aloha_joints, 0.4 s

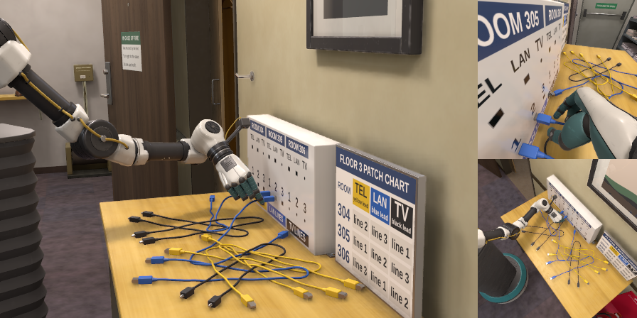R joints 36 12 47 -39 -79 136, 556 -497 67, 44 -32 -84, -57 -82 0, 9, tips 15 30 124, 15 63 125, 7 43 70, -10 39 62, -21 39 55. Torso joints 444. Base. Camera -635 -1648 496, 68 70 -19, 71 -70 -2
[0.630, 0.211, 0.813, -0.679, -1.376, 2.374, 0.09, 0.015, 0.030, 0.124, 0.015, 0.063, 0.125, 0.007, 0.043, 0.070, -0.010, 0.039, 0.062, -0.021, 0.039, 0.055, 0.444, 0.000, 0.000, 0.000]

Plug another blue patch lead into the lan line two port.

[0.626, 0.213, 0.823, -0.676, -1.381, 2.370, 0.09, 0.015, 0.030, 0.124, 0.015, 0.063, 0.125, 0.006, 0.044, 0.073, -0.010, 0.040, 0.066, -0.021, 0.038, 0.058, 0.444, 0.000, 0.000, 0.000]
